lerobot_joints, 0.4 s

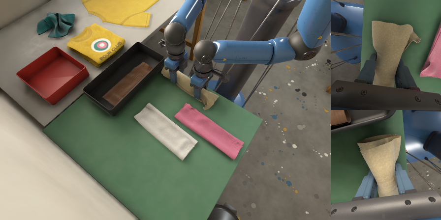R joints -42 -2 98 7 -94 -73, 320 37 817, -6 11 -99, -90 -44 1, 39. L joints -23 -22 115 -4 -98 -41, 266 154 817, -6 11 -99, 90 44 -1, 40. Torso joints 747. Base. Camera 600 497 1503, -21 -42 -88, -91 42 1
{"right_j1.pos": -42.2, "right_j2.pos": -2.4, "right_j3.pos": 97.6, "right_j4.pos": 6.7, "right_j5.pos": -93.5, "right_j6.pos": -73.2, "right_grip.pos": 41, "left_j1.pos": -23.2, "left_j2.pos": -22.0, "left_j3.pos": 114.7, "left_j4.pos": -4.4, "left_j5.pos": -98.4, "left_j6.pos": -40.9, "left_grip.pos": 42, "t1.pos": 746.6, "forward.pos": 0.0, "left.pos": 0.0, "turn_left.pos": 0.0}

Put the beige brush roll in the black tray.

{"right_j1.pos": -42.1, "right_j2.pos": -2.4, "right_j3.pos": 97.7, "right_j4.pos": 6.7, "right_j5.pos": -93.7, "right_j6.pos": -73.2, "right_grip.pos": 38, "left_j1.pos": -23.1, "left_j2.pos": -22.0, "left_j3.pos": 114.7, "left_j4.pos": -4.4, "left_j5.pos": -98.4, "left_j6.pos": -40.9, "left_grip.pos": 39, "t1.pos": 746.6, "forward.pos": 0.0, "left.pos": 0.1, "turn_left.pos": 0.0}
